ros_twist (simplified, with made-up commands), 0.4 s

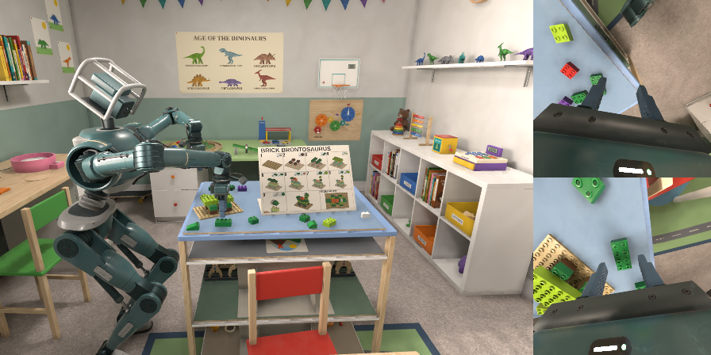R 493 -173 70, -1 -1 -100, -4 -100 1, 54. L 327 251 130, -1 0 -100, -61 79 0, 54. Base. Camera 606 -1339 584, 5 95 -31, 100 -5 0

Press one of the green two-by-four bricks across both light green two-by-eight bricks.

right_twist: {linear: {x: -0.005, y: 0.002, z: -0.050}, angular: {x: 0.03, y: -0.03, z: -0.07}}
right_gripper: {position: 0.054}
left_twist: {linear: {x: 0.000, y: 0.000, z: 0.000}, angular: {x: 0.00, y: 0.00, z: 0.00}}
left_gripper: {position: 0.054}
cmd_vel: {linear: {x: 0.000, y: 0.000}, angular: {z: 0.000}}
